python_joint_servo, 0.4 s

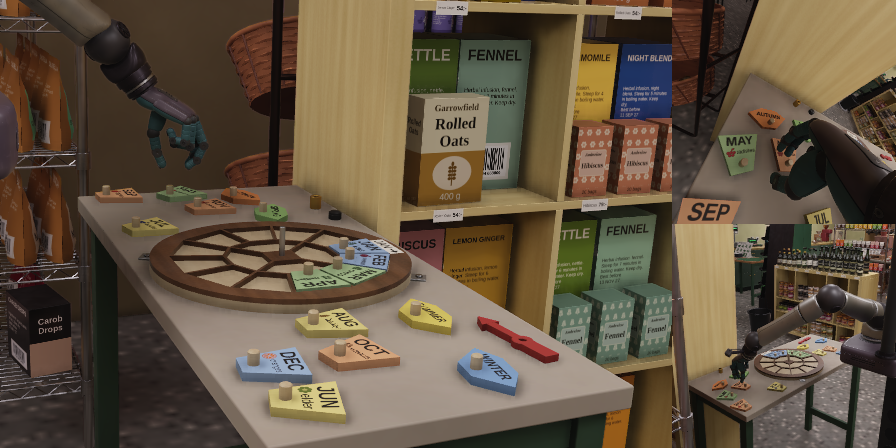R joints -83 70 -47 78 12 33 72, 479 428 81, 0 0 -100, 96 -28 0, 31, tips 15 24 124, 24 70 125, 6 70 125, -10 41 66, -21 39 60. Torso joints 688. Base. Camera 0 -1224 437, 42 87 -26, 90 -42 5
arm.servo_j([-1.452, 1.217, -0.816, 1.369, 0.203, 0.584, 1.263])
arm.gripper.move(0.031)
arm.move_thumb(0.015, 0.024, 0.124)
arm.move_index(0.024, 0.070, 0.125)
arm.move_middle(0.006, 0.070, 0.125)
arm.move_ring(-0.010, 0.041, 0.066)
arm.move_little(-0.021, 0.039, 0.060)
torso.move(0.688)
base.move(0.000, 0.000, 0.000)

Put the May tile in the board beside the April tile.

arm.servo_j([-1.410, 1.257, -0.726, 1.300, 0.165, 0.452, 1.123])
arm.gripper.move(0.032)
arm.move_thumb(0.015, 0.023, 0.124)
arm.move_index(0.023, 0.070, 0.125)
arm.move_middle(0.006, 0.071, 0.125)
